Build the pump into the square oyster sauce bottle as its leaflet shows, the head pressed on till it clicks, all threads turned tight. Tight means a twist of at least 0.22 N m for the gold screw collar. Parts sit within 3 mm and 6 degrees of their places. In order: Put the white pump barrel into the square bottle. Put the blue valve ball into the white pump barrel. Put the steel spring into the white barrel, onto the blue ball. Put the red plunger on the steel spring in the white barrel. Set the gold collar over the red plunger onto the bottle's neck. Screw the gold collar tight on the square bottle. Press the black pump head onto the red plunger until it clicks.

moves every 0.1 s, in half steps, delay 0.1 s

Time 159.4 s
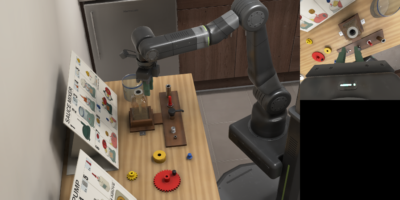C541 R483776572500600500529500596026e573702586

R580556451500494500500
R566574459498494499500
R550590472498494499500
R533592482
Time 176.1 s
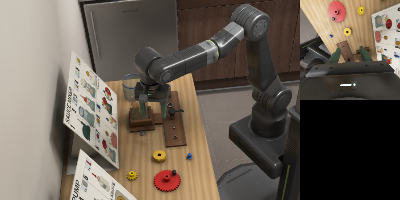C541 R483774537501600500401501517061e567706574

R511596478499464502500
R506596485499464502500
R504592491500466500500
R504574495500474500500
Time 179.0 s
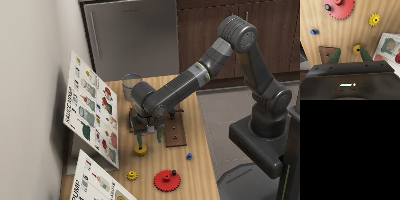C541 R474803536501600500403501475061e556711567

R461524524
R482524512
R495516504
hold
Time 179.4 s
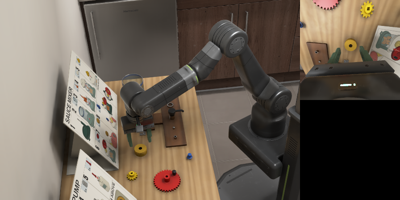C541 R467808540501600500403501475061e549715567

hold
hold
R498518506
R495538506
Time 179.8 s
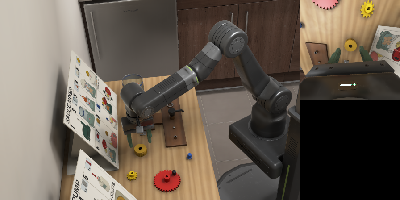C541 R467809540501600500403500475061e548716567

R496544505
R500538503
R500526503
R500514503
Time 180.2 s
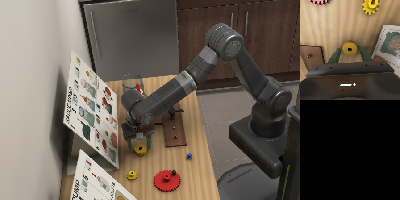C541 R466817540501600500403501475061e546717566

hold
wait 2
R502498501500500500475
hold
hold
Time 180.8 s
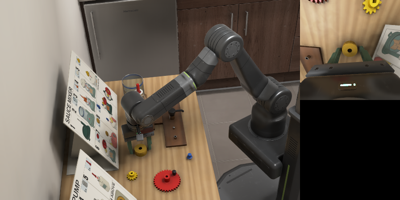C541 R466818541501600500403501475060e545718566

hold
hold
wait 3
R502476501500490500500
R502452501500482500500
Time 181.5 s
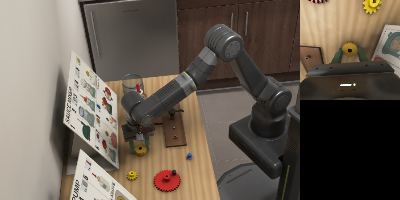C541 R466818541501600500403501475046e545718566

R502430501499472502500
R500420503500464500500
R501416508500462500500
R501416513500462500500
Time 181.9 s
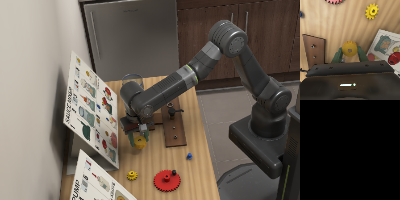C541 R466805541500600500410500457046e549715568

R502418518500460500500
R502418524500460500500
R504422532500462500500
R502424541500462500500
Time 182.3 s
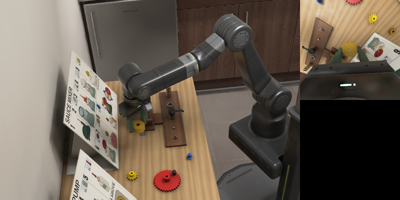C541 R466788544500600500426500433046e553712571

R502430548500460500500
R503436554500460500500
R503444564500462500500
R504452570501462498500
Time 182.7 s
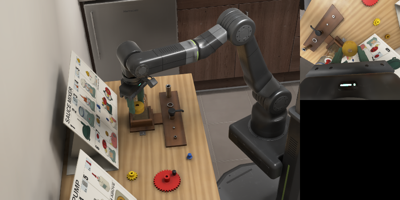C541 R466772554500600500448500414046e556709576

R502462576500460500500
R504474580500460500500
R505490582500462500500
R503504578500464500500
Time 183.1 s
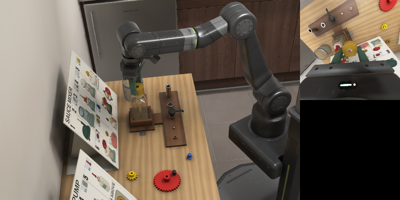C541 R467764571500600500479500402046e559707584

R503522557502470501500
R504530532502480501500
R503526512500490500500
R500514503500496500500
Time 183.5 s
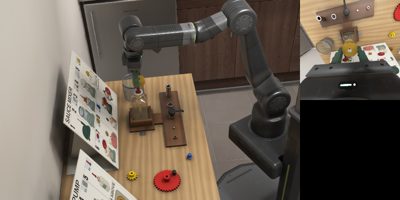C541 R467769582500600500497500400046e560706586

R502506501
hold
hold
hold
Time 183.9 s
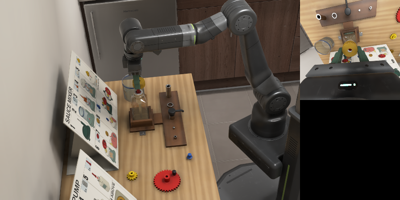C541 R467770582500600500498500400046e560706586

R497502500
R494506501
R497512500
R500518500
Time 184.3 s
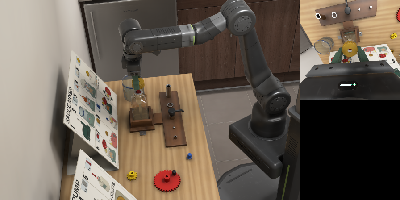C541 R466771582500600500498500400046e559707586

R502526501
R502530501
R502532501
R502530501
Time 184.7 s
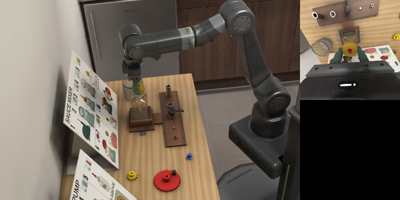C541 R466777582500600500498500400046e558707586

R502522501
R503514500500506500500
R502508501500530500500
R503502502500558500500
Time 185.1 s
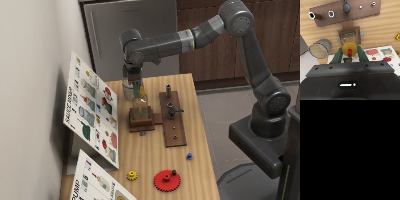C541 R466781582501600500490500401046e557707586

R503502502500572500500
R503502502500576500500
R503502502502576501500
R503502502502576501500
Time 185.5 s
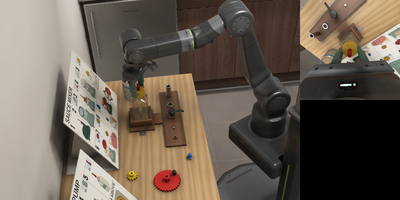C541 R466781582501600500446500416046e557707586

R503502502500576500500
R505502504500576500500
R506502502500576500500
R506502502502576501500
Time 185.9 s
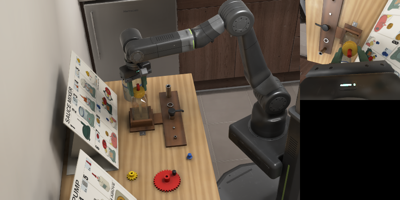C541 R467781583500600499407500463046e558707586

R504502501501576498500
R504502501501576498500
R504502501501576498500
R507502500500576500500
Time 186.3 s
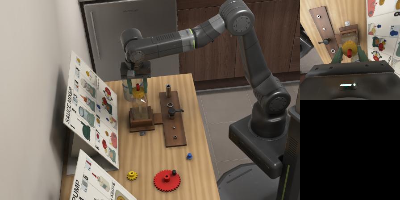C541 R467781583500600499401500510046e558707586

R506502499500574500500
R506502499501574498500
R506502499501576498500
R506502499501576498500
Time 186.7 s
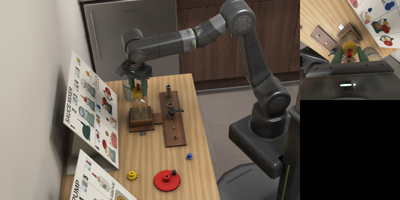C541 R467782582500600499425500566046e559706586

R506502499501576498500
R506502499500576497500
R504502498498576499500
R504502498500576500500
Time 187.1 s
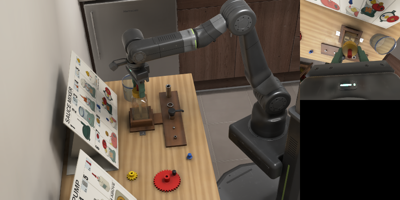C541 R468782582499600499464500593046e559706586

R504502498501576498500
R504502498498574499500
R504502498498568499500
R504502498498556499500
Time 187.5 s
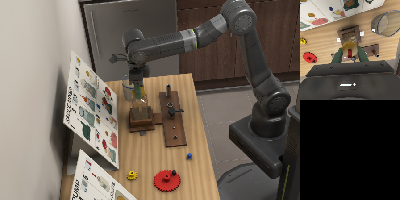C541 R468782582499600500522500597046e560706586

R503502500498534499500
hold
hold
hold
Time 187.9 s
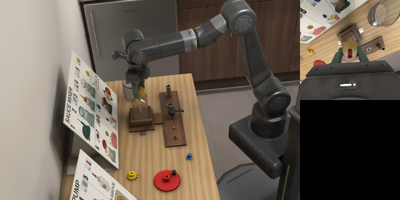C541 R468782582499600500537500593046e559706586

R504502501500500500510
hold
hold
R503502500500500497500
hold
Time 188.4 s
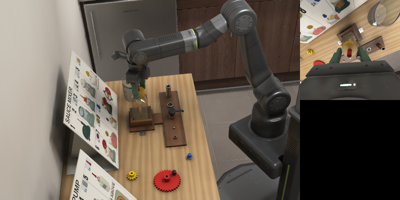C541 R468782581500600500537500593056e559706586

R502498501
hold
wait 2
R502498501500454500500
R500498500500408500500
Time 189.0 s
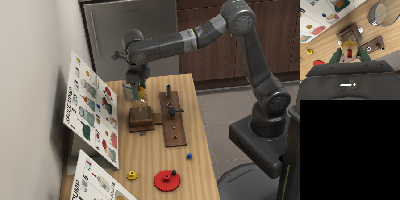C541 R468782582500600500537500593056e559706586

R500498500500390500500
R502500501500388500500
R502500501500388500500
R500498503500388500500
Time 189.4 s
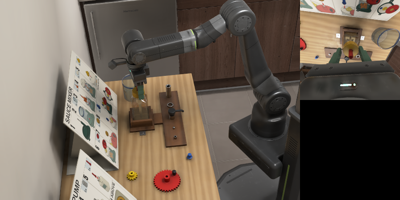C541 R468782581500600500455500589056e559707586

R500498503500388500500
R500498503500388500500
R500498500500388500500
R500498500500388500500
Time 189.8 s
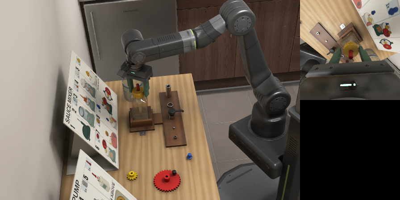C541 R468782582500600500407500538056e559707586

R502500501500388500500
R502500501500388500500
R502498501500388500500
R500498503500386500500
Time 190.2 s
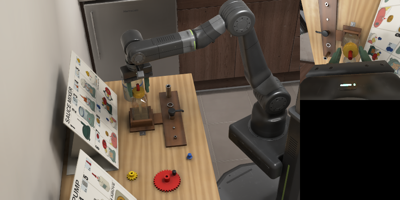C541 R467782582501600500409501458056e558707586

R500498503500386500500
R499498502500392500500
R500498500500412500500
R502500501500436500500
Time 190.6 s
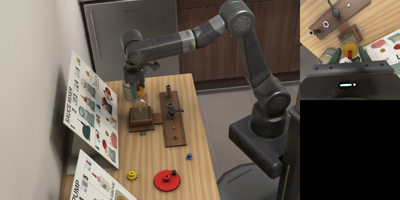C541 R467782582500600501469501405056e558707586

R503500502500466500500
R502498501
hold
hold
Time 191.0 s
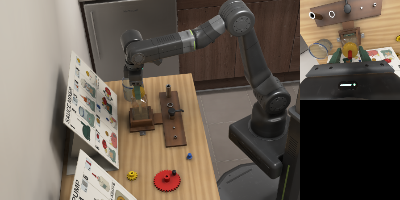C541 R467782582500600501498501400056e558707586

R502500501500500500480
hold
hold
hold
hold
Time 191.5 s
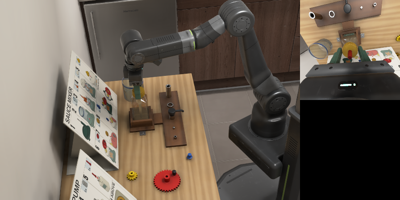C541 R467782582500600501498501400046e558707586

hold
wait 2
R503498500499546502500
R503498500499592502500
R502498501499612502500
